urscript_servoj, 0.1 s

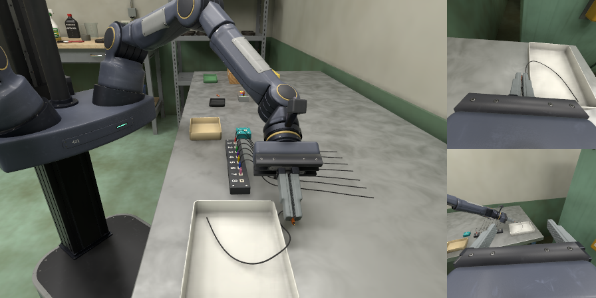R joints 47 -23 -7 142 83 67 40, 343 -283 310, 92 38 -11, 39 -92 8, 110. L joints -8 75 -8 51 69 34 74, 751 -30 43, 50 -70 -50, -81 -58 0, 3. Torso joints 526. Camera 862 -368 328, -52 72 -46, 81 59 0
servoj([0.8222, -0.4096, -0.1281, 2.4830, 1.4560, 1.1716, 0.7034]) # right
rq_move(0) # right
servoj([-0.1414, 1.3017, -0.1456, 0.8984, 1.2096, 0.5993, 1.2987]) # left
rq_move(248) # left
set_torso([0.526])

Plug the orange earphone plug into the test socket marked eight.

servoj([-0.2841, 1.2454, -0.3445, 0.9014, 1.0502, 0.6481, 1.6093]) # left
rq_move(245) # left
